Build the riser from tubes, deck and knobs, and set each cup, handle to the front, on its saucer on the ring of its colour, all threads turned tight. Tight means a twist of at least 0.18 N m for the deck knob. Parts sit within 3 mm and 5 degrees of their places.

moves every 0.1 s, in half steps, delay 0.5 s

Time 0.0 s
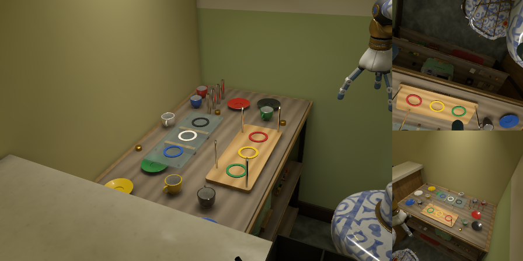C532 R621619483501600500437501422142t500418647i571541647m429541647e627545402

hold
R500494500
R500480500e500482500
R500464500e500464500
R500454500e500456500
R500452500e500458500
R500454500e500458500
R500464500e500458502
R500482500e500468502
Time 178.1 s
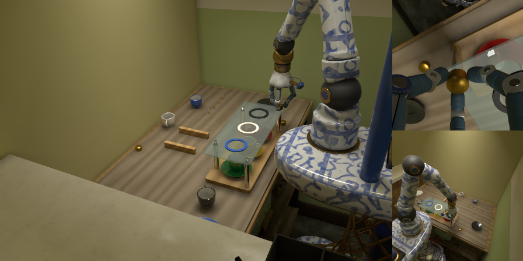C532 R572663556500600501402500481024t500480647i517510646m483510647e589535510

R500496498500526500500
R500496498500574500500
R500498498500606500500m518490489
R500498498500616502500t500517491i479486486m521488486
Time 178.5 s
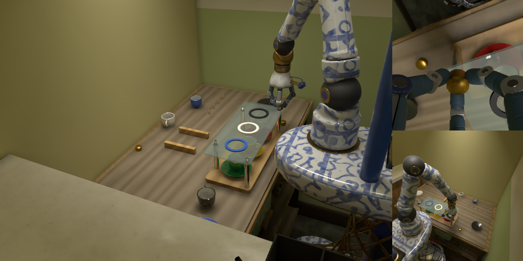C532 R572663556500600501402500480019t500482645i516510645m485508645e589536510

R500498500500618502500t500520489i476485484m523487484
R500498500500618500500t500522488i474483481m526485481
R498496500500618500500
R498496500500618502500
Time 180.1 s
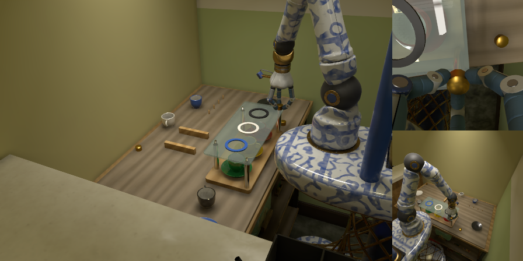C532 R572663556500600500597500526019t500482645i516509645m486509645e578536507

R500496502502552500500i471489481m522480482
R502496502502552500500
R502496502500554500500
R500496502500554500500
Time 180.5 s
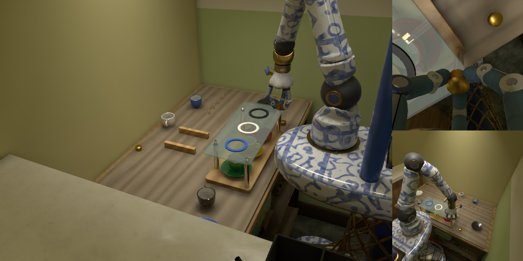C532 R571663556500600500599500483019t500483645i518505645m487511645e575536506

R502496502500552500500i470491481m521478481
R502496502500552500500
R502496502500542500500
R500500500500496500500i469494481m520476481
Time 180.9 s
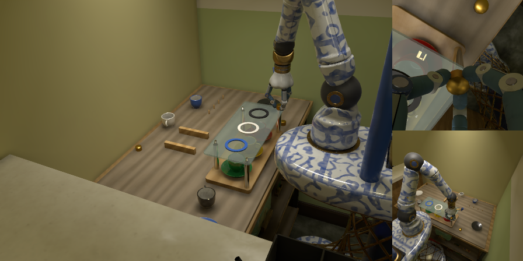C532 R571663556500600501585500447019t500483645i517505645m487511645e573537505

hold
Rt501520488i469495481m519475481
hold
hold
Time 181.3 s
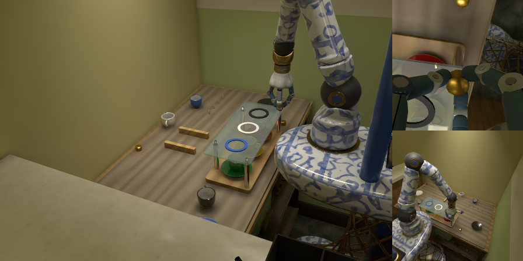C532 R571663556500600500560500420019t500483645i517504644m488512645e570538504

R500498500500514500500
R500498500500524500500t501520489i469496482m520474481
R500498500500518500500
hold
Rt501520488i468497481m519473480
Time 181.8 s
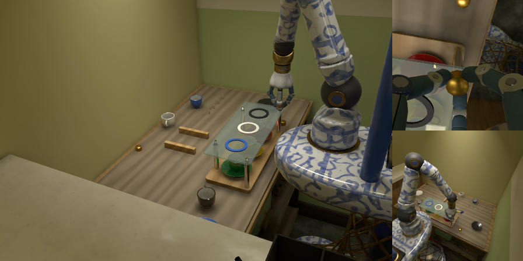C532 R572663556500600500567500426019t500483645i516505644m486511645e571537505

hold
Rt501521488i468498481m519472480
hold
hold
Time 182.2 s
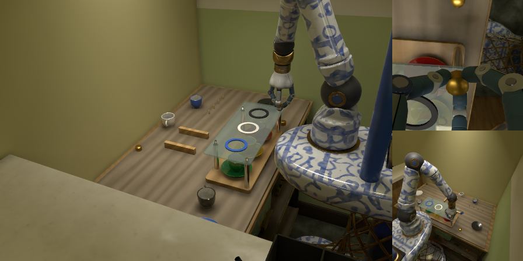C532 R572663556500600500559500419019t500483645i516505644m487511645e570538504

Rt501521488i468499481m518471480
hold
hold
R498496498500482500500t501511495i482499492m511484492
R498496498500462500500t500499500i500499500m501500500
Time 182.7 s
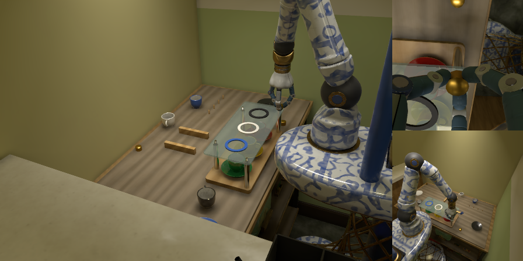C532 R572663556500600500559500419019t500483645i516505644m486511645e570538505

R498498498500472500500i501499500m501501500
Rt500499500i502499500m500502500
R498498500500498500500t500499499i502500499m500502499
R500498500t500498499m498502499
